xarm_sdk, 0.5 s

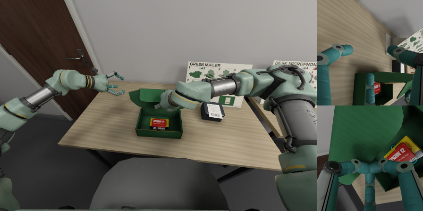R 496 -16 993, 61 27 -75, -79 5 -62, 0, tips 0 -7 132, 6 2 133, -5 2 133. L 628 238 1011, 61 -59 -54, 40 -36 84, 70, tips 0 43 145, 37 -21 146, -37 -22 145. Base. Head 1 45. Camera 107 2 1375, 70 1 -71, 1 -100 0
right.set_servo_cartesian([496.5, -16.2, 993.2, -140.6, 14.0, -82.6])
right.set_gripper_position(0)
right.move_thumb(0.0, -7.1, 131.9)
right.move_index(5.8, 1.9, 132.5)
right.move_middle(-4.9, 2.5, 132.8)
left.set_servo_cartesian([628.3, 238.0, 1010.9, 122.4, 0.7, 46.5])
left.set_gripper_position(419)
left.move_thumb(0.0, 43.2, 145.3)
left.move_index(37.3, -21.2, 145.7)
left.move_middle(-37.2, -21.6, 145.4)
base.move(0.0, 0.0, 0.0)
head.move(0.6, 45.3)

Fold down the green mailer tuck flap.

right.set_servo_cartesian([471.9, -32.7, 1036.1, -145.0, 13.1, -82.4])
right.move_thumb(0.0, -11.9, 135.5)
right.move_index(5.2, 3.0, 132.6)
right.move_middle(-5.4, 2.6, 132.8)
left.set_servo_cartesian([628.4, 238.9, 1010.5, 122.4, 0.8, 46.5])
left.set_gripper_position(420)
left.move_thumb(0.0, 43.7, 145.7)
left.move_index(37.4, -21.1, 146.0)
left.move_middle(-36.9, -21.8, 145.6)
base.move(0.0, 0.1, 0.0)
